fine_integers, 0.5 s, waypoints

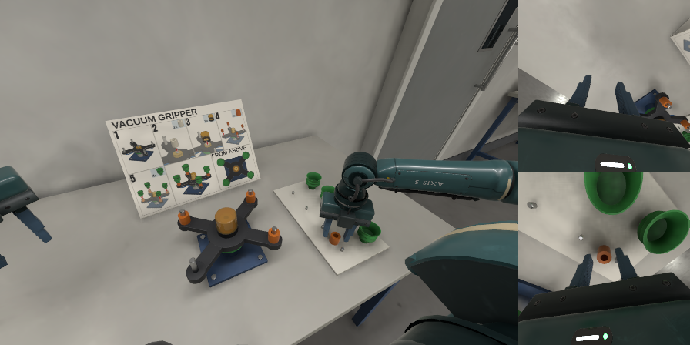R 324 -362 39, -1 1 -100, -65 -76 0, 42. L 440 233 203, 0 0 -100, 50 -87 0, 44. Base. Camera 108 -36 494, 73 -33 -60, -42 -91 0
32375,-36204,3907,-29424,10969,178,4180,43990,23274,20295,-30344,-8090,-10,4435,0,0,0

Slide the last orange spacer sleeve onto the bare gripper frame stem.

32378,-36253,3037,-29423,10970,143,1780,43991,23276,20290,-30331,-8091,-2,4435,2,7,-1
